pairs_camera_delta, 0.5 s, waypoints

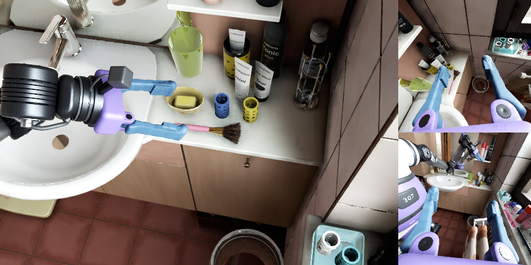R -242 559 387, 8 -84 54, 100 10 1, 100. L -45 -36 665, 86 8 51, 23 83 -51, 70. Camera 910, -7 -47 -88

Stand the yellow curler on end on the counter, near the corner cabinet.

R: position x=+0 y=+0 z=+0 | L: position x=+48 y=+4 z=+131 rotation rx=+4.5 ry=-10.4 rz=+1.1 grip=-11
